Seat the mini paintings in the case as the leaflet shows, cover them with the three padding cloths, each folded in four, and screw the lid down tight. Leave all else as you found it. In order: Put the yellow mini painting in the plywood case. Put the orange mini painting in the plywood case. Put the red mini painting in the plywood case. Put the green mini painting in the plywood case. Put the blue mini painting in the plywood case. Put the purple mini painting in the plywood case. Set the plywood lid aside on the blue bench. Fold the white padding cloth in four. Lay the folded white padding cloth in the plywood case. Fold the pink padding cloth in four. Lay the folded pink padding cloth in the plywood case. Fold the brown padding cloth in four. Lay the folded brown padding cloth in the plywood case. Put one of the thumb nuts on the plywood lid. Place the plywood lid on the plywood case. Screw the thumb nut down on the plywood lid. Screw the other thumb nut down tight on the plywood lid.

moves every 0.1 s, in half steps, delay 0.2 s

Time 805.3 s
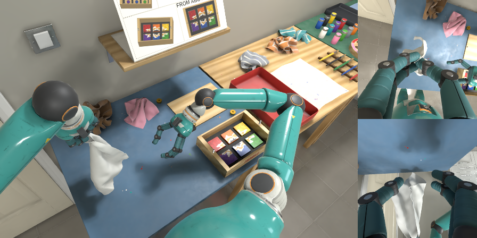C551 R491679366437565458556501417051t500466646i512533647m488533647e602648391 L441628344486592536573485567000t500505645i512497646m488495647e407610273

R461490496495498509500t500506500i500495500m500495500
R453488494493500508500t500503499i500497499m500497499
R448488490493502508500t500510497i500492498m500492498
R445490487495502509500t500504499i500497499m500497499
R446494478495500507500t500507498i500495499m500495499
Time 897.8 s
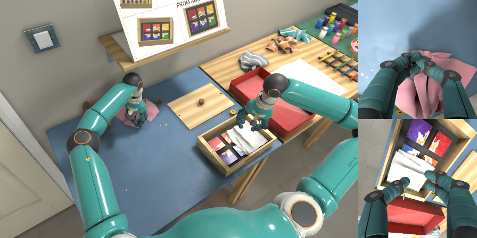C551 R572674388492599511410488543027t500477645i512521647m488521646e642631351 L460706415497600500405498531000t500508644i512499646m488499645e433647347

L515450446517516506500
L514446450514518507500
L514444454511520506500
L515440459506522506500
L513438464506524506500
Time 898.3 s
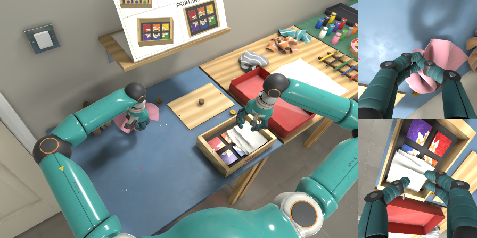C551 R572674388492599511410488543027t500477645i512521647m488521646e642630351 L464693402492598520411484542000t500507644i512499646m488499645e419637335

L512436468505524508500
L512434468504524508500
L511434470504526508500e499466480
L507438475502524507500e500466481
L504462484501514504500
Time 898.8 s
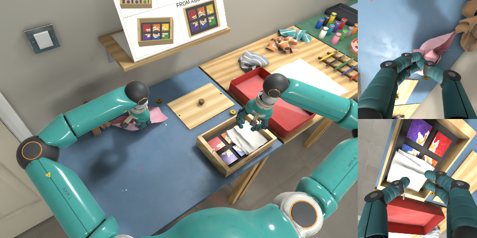C551 R572674388492599511410488543027t500477645i512521647m488521646e642630351 L468675392491595528424475559000t500507644i512500646m488499645e416629329

hold
hold
hold
hold
hold
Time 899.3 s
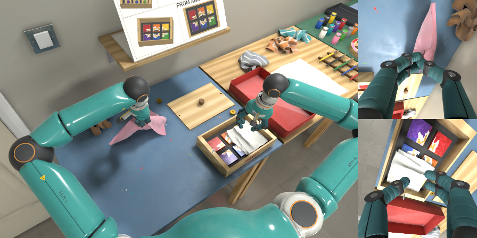C551 R572674388492599511410488543027t500477645i512521647m488521646e642630351 L469667389491595531432472567000t500507644i512500646m488499645e416624326

hold
hold
hold
hold
hold
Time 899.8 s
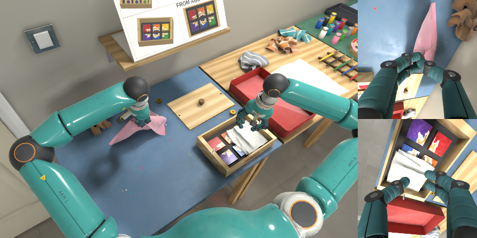C551 R572674388492599511410488543027t500477645i512521647m488521646e642630351 L469667389491595530432472567000t500507644i512500646m488499645e416624326

R496498499499492502500t500497500i500503500m500503500 L501494498500502500500
R492498497499484504500t500493500i500507500m500507500 L502490494502504501500
R490498498501478504500t500494500m500506500 L503486492501506503500
R488498498500472506500 L503482492501508503500
R486496497500470506500 L503480492501508503500
R484496496500468506500 L503480491501508503500
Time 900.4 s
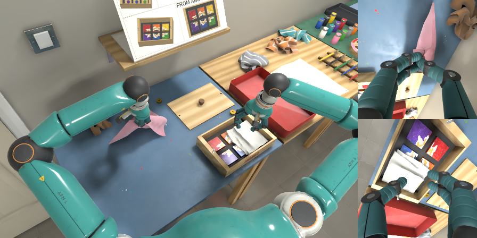C551 R570673387488599510406486530038t500472645i512527647m488527646e642631351 L469665388491595531434471570000t500507644i512500646m488498645e416624326

R484496496502468507500 L503482491499508502500
R485498495501468509500 L503482491499506502500
R487498495503468510500 L503480491501506503500
R486496497504468508500 L503480491501508503500
R485496495504468508500 L502482490501508503500
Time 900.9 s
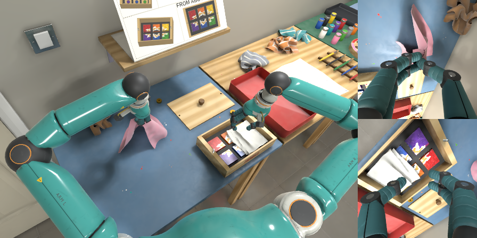C551 R566672386479598506402479500040t500471645i512528647m488528646e642631351 L470659385491594533440469574000t500507644i512500646m488498645e416622325

R484498496503470510500 L502482490501508503500
R487498495505470510500 L503480491501508503500
R487498495505470510500 L503480491501508503500
R485500495505470510500 L503480491501508503500
R484500496507470511500e501498496 L501482492499508502500
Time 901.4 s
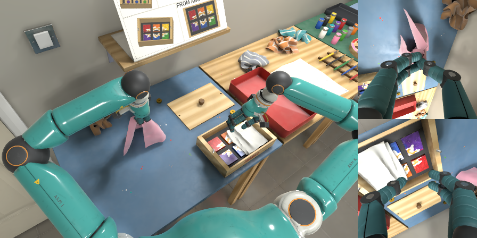C551 R562671385469595502409471470040t500471645i512528647m488528646e643632351 L471654383491593535447466578000t500507644i512500646m488498645e416620323

R484500496507470509500 L501482492499508502500
R485500495507470509500 L503482491501508503500
R487500495509470512500 L503480491501508503500
R486500497509470512500 L503480492501508503500
R484500496509470512500 L501480492501508503500
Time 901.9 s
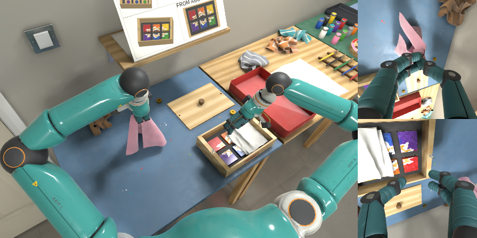C551 R557671384460592498425466444040t500471645i512528647m488528646e643633351 L471649380492593536453465581000t500507644i512500646m488498645e416618322

R485500495510470512500 L501482492501508503500
R487502495510472512500 L503482492501508503500
R487502495510472512500 L503480491501508503500
R485500495510472512500 L503480491501510503500
R485500495512472513500 L501482492501508503500
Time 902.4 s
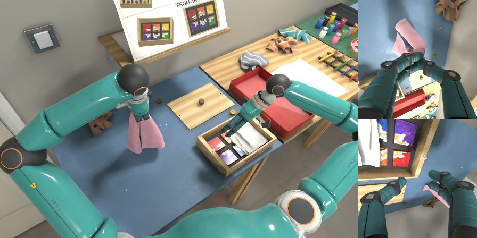C551 R553671382451587494448466422040t500471645i512528647m488528646e644634351 L472643378493592537461463584000t500507644i512500646m488498645e416616321

R484502496512474515500 L501482492499508502500
R487502495512474515500 L501480492499508502500
R487500495514474514500 L501480492501510504500
R485500495514474514500 L503482491501510504500
R485502495514474514500e501498498 L503482492501508503500e503488492
